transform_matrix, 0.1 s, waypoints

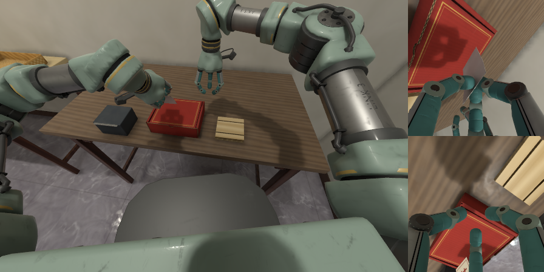R 597 -79 150, 0 1 -100, -98 18 0, 30, tips 0 -23 147, 20 12 147, -20 11 147. L 530 98 183, 66 -12 -74, 53 78 34, 0, tips 0 7 145, 8 -5 145, -6 -4 146. Base. Camera 99 -16 491, 60 -5 -80, -9 -100 -1
right matrix: -0.182 -0.983 0.004 0.597 -0.983 0.182 0.011 -0.079 -0.011 -0.002 -1.000 0.150; gripper: 0.030; thumb: 0.000 -0.023 0.147; index: 0.020 0.012 0.147; middle: -0.020 0.011 0.147
left matrix: -0.537 0.528 0.657 0.530 0.618 0.777 -0.119 0.098 -0.574 0.342 -0.744 0.183; gripper: 0.000; thumb: 0.000 0.007 0.145; index: 0.008 -0.005 0.145; middle: -0.006 -0.004 0.146
base: 0.000 0.000 0.000

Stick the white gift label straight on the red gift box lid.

right matrix: -0.175 -0.985 0.001 0.597 -0.985 0.175 -0.003 -0.071 0.003 -0.002 -1.000 0.150; gripper: 0.029; index: 0.020 0.011 0.147
left matrix: -0.535 0.531 0.657 0.531 0.615 0.778 -0.128 0.106 -0.579 0.335 -0.743 0.182; thumb: 0.000 0.002 0.143; index: 0.005 -0.003 0.143; middle: 0.000 0.000 0.142
base: 0.013 0.066 -0.026
